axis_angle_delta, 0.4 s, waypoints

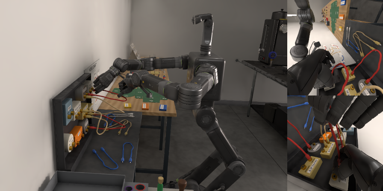R 621 169 1085, 72 1 -69, -1 100 0, 0, tips 17 43 105, 20 50 108, 7 45 62, -10 43 56, -22 42 51. L 485 190 1082, 76 -10 -65, 13 99 0, 11, tips 17 -29 107, 18 -65 108, 7 -43 74, -10 -40 66, -21 -39 60. Base. Camera 317 1560 1513, 2 -96 -29, -100 -3 4

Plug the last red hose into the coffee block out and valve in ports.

right position: 0.0 0.0 0.0; rotation: 0.13 0.98 -0.12 0.1; thumb: 0.4 1.6 -1.0; index: 0.3 -1.5 -1.2; middle: 0.0 0.0 0.0; ring: 0.0 0.0 0.0; little: 0.1 0.0 0.1
left position: 0.0 0.0 0.0; gripper: 0.3; thumb: 0.0 -0.5 0.0; index: 0.0 0.5 0.0; middle: 0.0 0.0 0.0; ring: 0.0 0.0 0.0; little: 0.0 0.0 0.0
